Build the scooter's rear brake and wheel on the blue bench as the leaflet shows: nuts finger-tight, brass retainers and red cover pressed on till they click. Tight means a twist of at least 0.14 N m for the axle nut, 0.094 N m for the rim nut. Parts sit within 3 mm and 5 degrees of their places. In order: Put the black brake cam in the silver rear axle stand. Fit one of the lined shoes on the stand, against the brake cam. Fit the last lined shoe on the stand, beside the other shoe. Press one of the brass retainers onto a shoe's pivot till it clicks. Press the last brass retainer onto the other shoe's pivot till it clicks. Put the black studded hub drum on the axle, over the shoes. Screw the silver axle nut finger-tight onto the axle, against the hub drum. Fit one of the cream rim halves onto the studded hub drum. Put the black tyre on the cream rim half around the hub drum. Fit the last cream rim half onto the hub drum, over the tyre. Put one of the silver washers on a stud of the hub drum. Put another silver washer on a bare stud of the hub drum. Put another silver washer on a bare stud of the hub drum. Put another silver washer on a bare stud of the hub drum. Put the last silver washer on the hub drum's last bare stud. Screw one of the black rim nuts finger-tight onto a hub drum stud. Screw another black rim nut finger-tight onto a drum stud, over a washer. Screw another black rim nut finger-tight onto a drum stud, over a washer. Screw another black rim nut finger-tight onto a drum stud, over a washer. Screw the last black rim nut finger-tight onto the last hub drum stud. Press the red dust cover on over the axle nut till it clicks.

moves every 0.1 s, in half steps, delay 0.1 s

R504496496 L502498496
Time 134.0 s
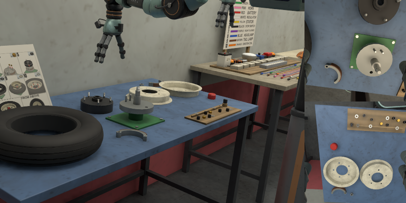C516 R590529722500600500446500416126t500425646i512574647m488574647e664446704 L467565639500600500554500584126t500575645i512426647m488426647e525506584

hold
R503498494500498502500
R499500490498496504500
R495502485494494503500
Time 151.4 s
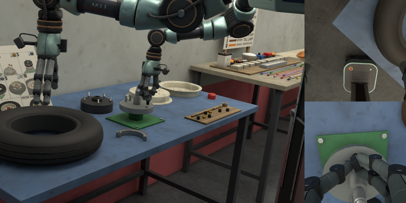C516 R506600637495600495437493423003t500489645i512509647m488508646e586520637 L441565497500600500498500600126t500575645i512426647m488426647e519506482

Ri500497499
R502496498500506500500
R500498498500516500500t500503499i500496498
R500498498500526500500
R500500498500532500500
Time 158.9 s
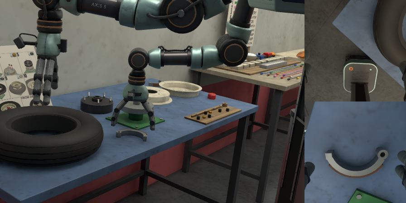C516 R494616592500600500401500516122t500430646i512569647m488568647e573541591 L441565497500600500498500600126t500575645i512426647m488426647e520506482

R500520500
R500520502
R502518500
R502520500
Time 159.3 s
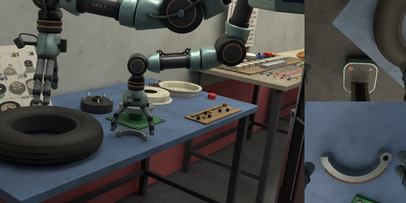C516 R494620592500600500401500517122t500430646i512569647m488568647e571541591 L441565497500600500498500600126t500575645i512426647m488426647e520506482

R502518498
R502512498
R502506498
hold
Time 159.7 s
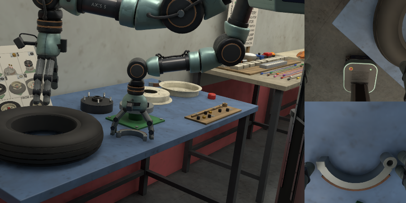C516 R494623592500600500401500517122t500430646i512569647m488568647e570541590 L441565497500600500498500600126t500575645i512426647m488426647e520506482

R502498500t500504500i500496500m500496500
Rt500512500i500489500m500488500
R502498500500502500500i500489500
Ri500494500m500495500
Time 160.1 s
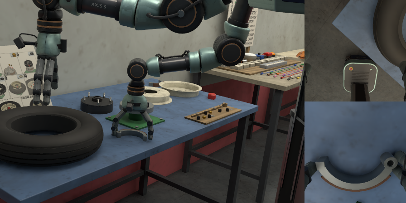C516 R494623592500600500401500517106t500438646i512562647m488560647e570541590 L441565497500600500498500600126t500575645i512426647m488426647e520506482

Rt500501501i500499501m500500501
Rt500511503i500492502m500493502
Rt500520503i500484503m500484503
hold
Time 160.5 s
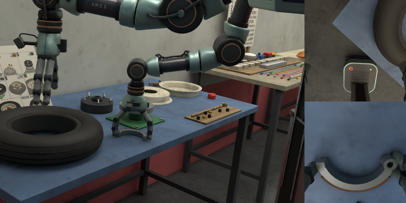C516 R494623592500600500402500518104t500439647i512560648m488559648e570541590 L441565497500600500498500600126t500575645i512426647m488426647e520506482

Rt500523500i500481501m500481501
Ri500482501
Rt500523500
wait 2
R502492500
R502482500
R502468504
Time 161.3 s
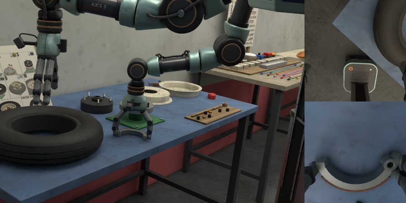C516 R494622592500600500402500518103t500439646i512560647m488559647e571541591 L441565497500600500498500600126t500575645i512426647m488426647e520506482

R503456512500504500500
R506442539500510500500
R508430563500518500500
R509426579500520500500
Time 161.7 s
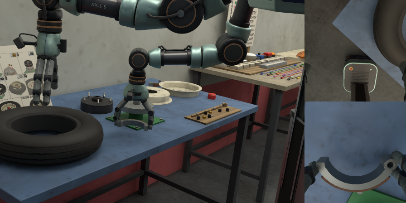C516 R495611600500600500403500524103t500439646i512560647m488559647e574540598 L441565497500600500498500600126t500575645i512426647m488426647e520506482

R508426583500520500500
R506424583500520500500
R509426579500522500500
R509426577500522500500
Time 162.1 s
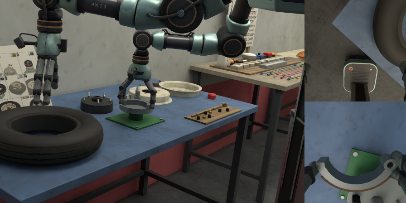C516 R496596617500600500408500538103t500440646i512560647m488559647e576533618 L441565497500600500498500600126t500575645i512426647m488426647e519506482

R508428581500522500500
R508446587500520500500
R509470593500520500500
R510512589500522500500
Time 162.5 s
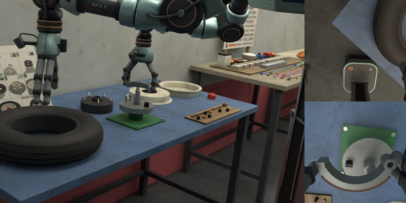C516 R497586635500600500415500552103t500440646i512560647m488559647e577520636 L441565497500600500498500600126t500575645i512426647m488426647e519506482

R509546573500520500500
R507556549500516500500
R503544528502510500500
R503524510502506500500
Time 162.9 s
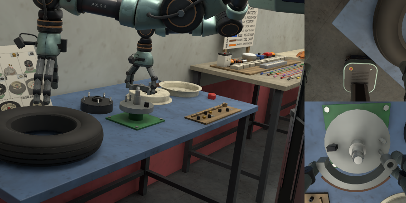C516 R498596647500600499421500562103t500440646i512560647m488559647e576520637 L441565497500600500498500600126t500575645i512426647m488426647e519506482

hold
hold
hold
hold
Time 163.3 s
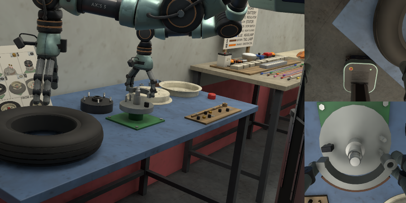C516 R499597647500600500422500563103t500440646i512560647m488559647e576520636 L441565497500600500498500600126t500575645i512426647m488426647e520506482

hold
R500498498502498500500
R500502496502494498500
R500506496
R500508496
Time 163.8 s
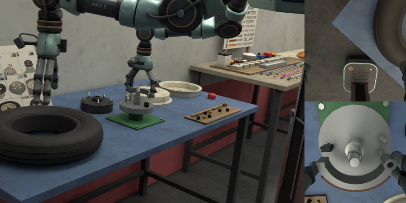C516 R498598647501600501421500561103t500440646i512560647m488559647e575521635 L441565497500600500498500600126t500575645i512426647m488426647e519506482

R502508498
R502508498
R502508498
R502508498
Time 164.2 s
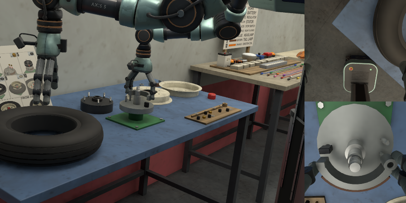C516 R498600647501600501420500561103t500439646i512559647m488558647e574522634 L441564497500600500498500600126t500575645i512426647m488426647e519506482

R502510500
R502508500
R502508498
R502506498
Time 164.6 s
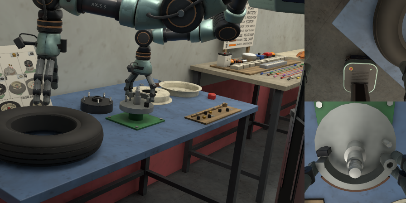C516 R498602647501600501420500561103t500439646i512559647m488558647e574523632 L441565497500600500498500600126t500575645i512426647m488426647e519506482

R502508498
R502508498
R502508498
R502506498
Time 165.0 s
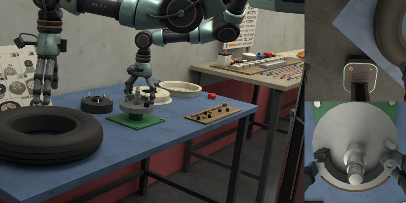C516 R498605647501600501420500561103t500439646i512559647m488558647e573524631 L441565497500600500498500600126t500575645i512426647m488426647e520506482

R502504498
R502502498
hold
hold
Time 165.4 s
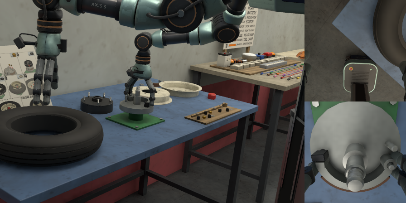C516 R498606647501600501420500561103t500439646i512559647m488558647e573525631 L441565497500600500498500600126t500575645i512426647m488426647e520506482

Rt500513502i500491501m500491501
Rt500501500i500499500m500499500
Rt500499500i500501500m500501500
Rt500497500i500502500m500502500
Rt500497500i500503500m500503500
R502496498t500493500i500507500m500507500
R502482498i500508500m500507500
R502466498t500496500i500504500
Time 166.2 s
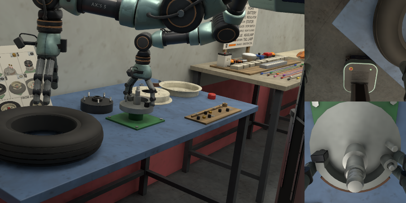C516 R498606647501600501420500561116t500432646i512566647m488565647e573524631 L441565497500600500498500600126t500575645i512426647m488426647e519506482

R504456500
R502458500
R502474498
hold
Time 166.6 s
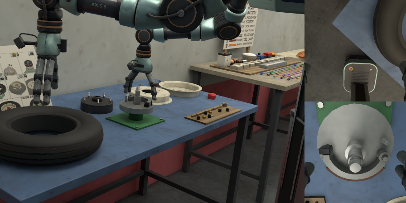C516 R498598647501600501420500561121t500430646i512568647m488568647e575521635 L441565497500600500498500600126t500575645i512426647m488426647e519506482

hold
Rt500501500
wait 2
B500498500
B500492500
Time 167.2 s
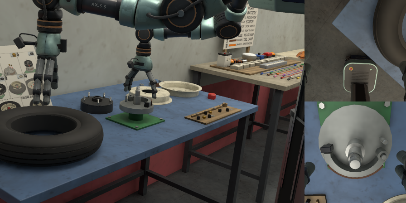C516 R498598647501600501420500561120t500431646i512568647m488568647e575521635 L441565497500600500498500600126t500575645i512426647m488426647e519506483

B499484500
B499476500
B499467500
B499459500
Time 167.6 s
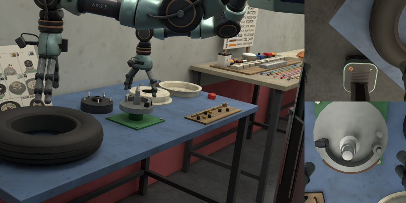C516 R498597654501600501420500561120t500431646i512568647m488568647e575521644 L441565503500600500498500600126t500575645i512426647m488426647e520506491

B498452501
B498446501
B498441500
B498437500
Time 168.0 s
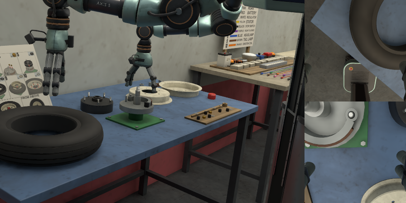C516 R498598675501600501420500560120t500431646i512568647m488568647e575521666 L441565524500600500498500600126t500575645i512426647m488426647e520506513

B498433500
R502496498 B498428501
B498427500
B498424500
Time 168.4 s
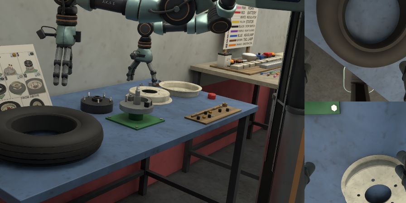C516 R499598703501600501420500560120t500431646i512568647m488568647e575521695 L442565552500600500498500600126t500575645i512426647m488426647e520506542

B498426500
B497425501
B497428501
B498430500
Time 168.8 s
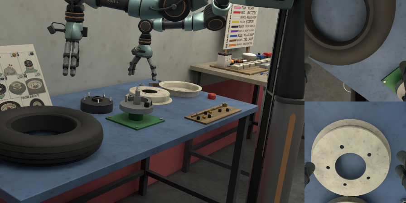C516 R499598734501600501420500560120t500431646i512568647m488568647e576521726 L442565583500600500498500600126t500575645i512426647m488426647e521506573

B498435500
B498438500
B498444501
B499451500
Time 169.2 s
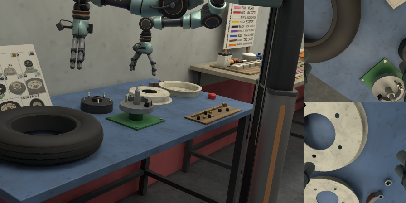C516 R499598761501600501420500560120t500431646i512568647m488568647e576521751 L442565610500600500497500600126t500575645i512426647m488426647e521506598

B499457500
B499466500
B499473501
B499482500
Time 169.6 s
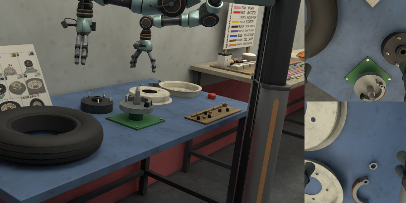C516 R499598777501600501420500560120t500431646i512568647m488568647e576521766 L442565627500600500497500600126t500575645i512426647m488426647e521506613

B500490500
hold
hold
hold
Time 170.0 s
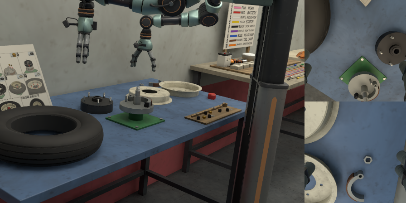C516 R499598781501600501420500560120t500431646i512568647m488568647e576521769 L442565630500600500497500600126t500575645i512426647m488426647e521506616

hold
hold
hold
hold
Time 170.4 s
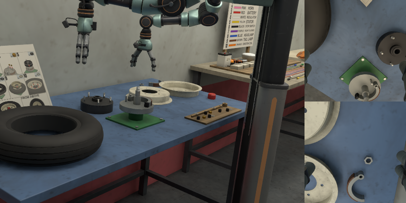C516 R499598781501600501420500560120t500431646i512568647m488568647e576521769 L442565630500600500497500600126t500575645i512426647m488426647e521506616

hold
hold
R511504509500482500500t500499500i500501500m500501500
R520512524500460500500
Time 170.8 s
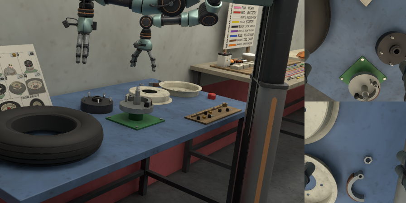C516 R499598781501600501420500560120t500431646i512568647m488568647e576521769 L442565630500600500497500600126t500575645i512426647m488426647e521506616

R530520541500438500500
R537524552500422500500
R543528556500414500500
R541526554500412502500 L504498498
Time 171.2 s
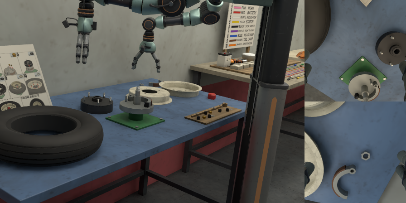C516 R505603790501600501401501516122t500430646i512569647m488569647e579518773 L442565630500600500497500600126t500575645i512426647m488426647e521506616

R541526552500412500500
R541526554500410500500
R541528556500410500500
R539526554500416500500 L502498498
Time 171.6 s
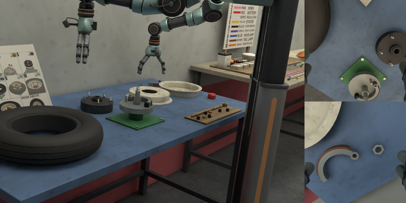C516 R513609801500600500411500455122t500430646i512569647m488569647e580516775 L442565630500600500497500600126t500575645i512426647m488426647e521506616

R532520543500430500500
R523514530500446500500
R515506515500470500500
R508500505500488500500
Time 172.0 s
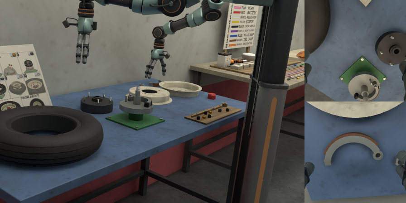C516 R519613810500600500440500420122t500430646i512569647m488569647e579515775 L442565630500600500497500600126t500575645i512426647m488426647e521506616

R502498498
hold
hold
R500504498
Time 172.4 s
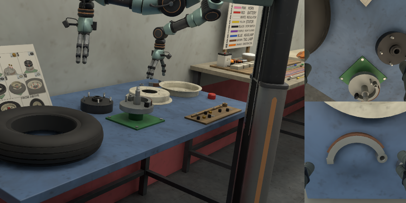C516 R519614810500600500442500419122t500430646i512569647m488569647e579515775 L442565630500600500497500600126t500575645i512426647m488426647e521506616

R500514498
R500520498502500500500
R500520498
R500518498
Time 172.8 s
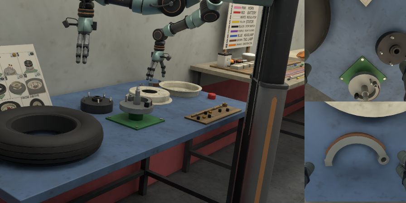C516 R519617810500600500442500419122t500430646i512569647m488569647e576518773 L442565630500600500497500600126t500575645i512426647m488426647e521506616

R502518498
R502518498
R502518498
R502512498
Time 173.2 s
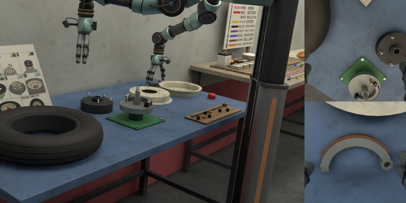C516 R519622810500600500442500419122t500430646i512569647m488569647e572520770 L442565630500600500497500600126t500575645i512426647m488426647e521506616

R502506496
hold
Rt500505500i500497500m500497500
Rt500512500i500489500m500489500
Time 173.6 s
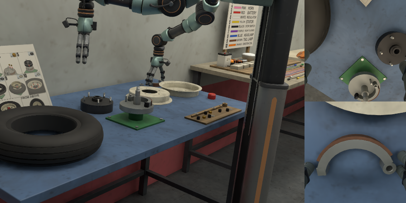C516 R519623810500600500442500419122t500430646i512569647m488569647e571520769 L442565630500600500497500600126t500575645i512426647m488426647e521506616

Rt500512500
Rt500509499i500490499m500490499
Rt500500502i500500501m500500501
Rt500509503i500493502m500494502
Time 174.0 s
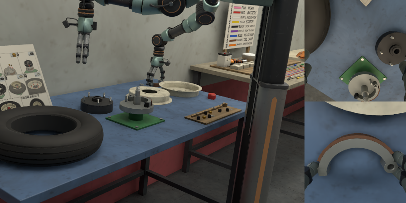C516 R519623810500600501442501419105t500438645i512560646m488561646e571520769 L442565630500600500497500600126t500575645i512426647m488426647e521506616

Rt500520503i500487503m500487503
Rt500521502i500485502m500485502
Rt500523500i500481501m500482501
Ri500480501
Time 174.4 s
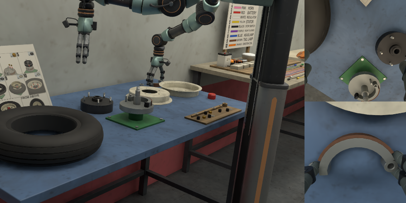C516 R519623810500600500442500419102t500440646i512560647m488559648e571520769 L442565630500600500497500600126t500575645i512426647m488426647e521506616

hold
Rt500523500
Ri500481501m500484501
hold
hold
hold
R504496496
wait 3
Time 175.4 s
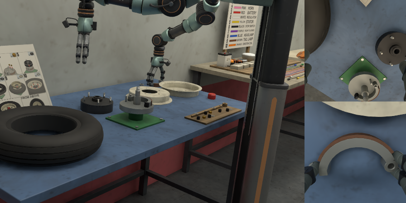C516 R519623810500600500442501419102t500440646i512560647m488559647e572520769 L442565630500600500497500600126t500575645i512426647m488426647e521506616

R500488500
R500478500
R502460500
R504448496
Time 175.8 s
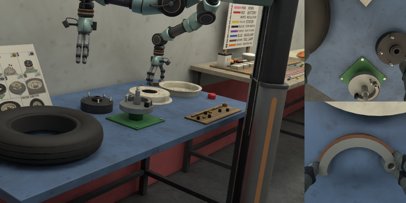C516 R519621810500600501442501419102t500440646i512560647m488559647e575519772 L442565630500600500497500600126t500575645i512426647m488426647e521506616

R502440498
R502444496
R502462496
hold
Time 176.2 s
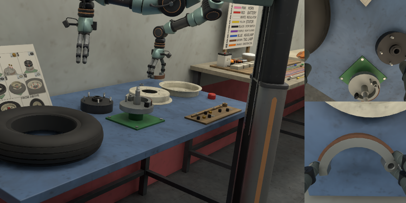C516 R519610810500600501442501419102t500440646i512560647m488559647e582513778 L442565630500600500497500600126t500575645i512426647m488426647e521506616

hold
hold
hold
B500501501
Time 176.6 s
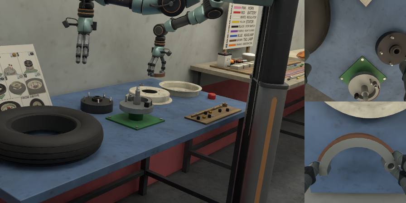C516 R519609810500600501442501419102t500440646i512560647m488559647e582513778 L442565630500600500497500600126t500575645i512426647m488426647e521506616

B496504508
R502496498 B490511520
B482519536
B475526549
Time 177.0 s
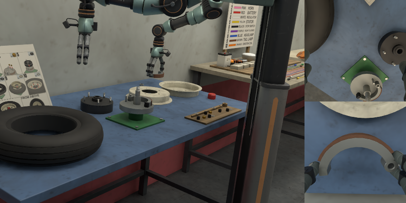C516 R515610805500600500445500417102t500440646i512560647m488559647e579512773 L445565622501600499494501600126t500575645i512426647m488426647e527506608

B468531561
B463536570
B462538574
B461539576
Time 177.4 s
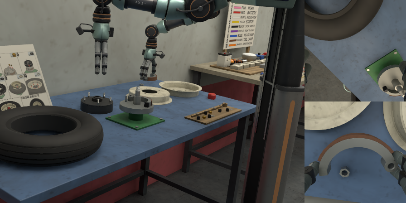C516 R505609774500600501461501408102t500440646i512560647m488559647e573512753 L469565581500600500476500597126t500575645i512426647m488426647e553506581

B462537575
B465534568
B469530561
B475525549
